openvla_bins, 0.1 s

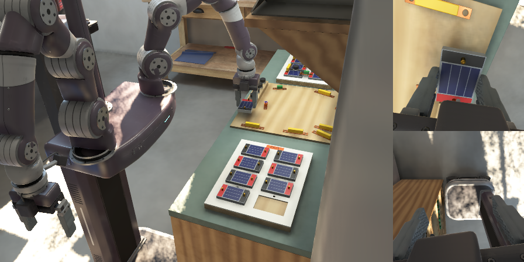R -338 220 836, 7 83 56, -97 -7 24, 94. L 200 -110 1441, 9 83 56, -94 -12 33, 55. Base. Camera 782, -7 -83 -56

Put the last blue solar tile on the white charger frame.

128 128 128 128 128 128 255 128 133 109 127 121 123 108 128 128 128
